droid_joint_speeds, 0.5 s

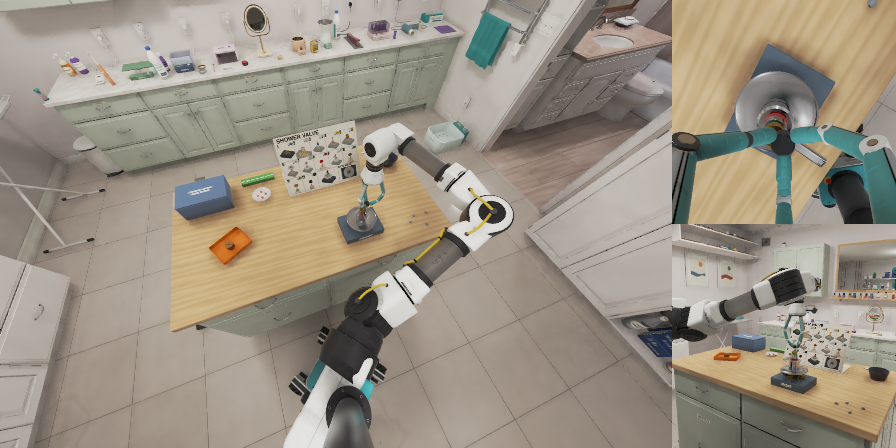R joints 55 125 -51 98 -69 93 21, 238 -621 1089, 0 0 -100, -77 64 0, 18, tips 0 -15 199, 11 7 199, -15 9 199. Torso joints 328. Base. Head -59 58. Camera 55 -71 1838, 27 -45 -85, -85 -52 0

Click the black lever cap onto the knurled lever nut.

[-0.01, -0.02, 0.00, 0.01, -0.01, -0.02, 0.03, 0.98, 0.000, 0.000, 0.000, 0.000, 0.000, 0.000, 0.000, 0.000, 0.000, 0.000, 0.000, 0.000, 0.000, 0.00, 0.00]
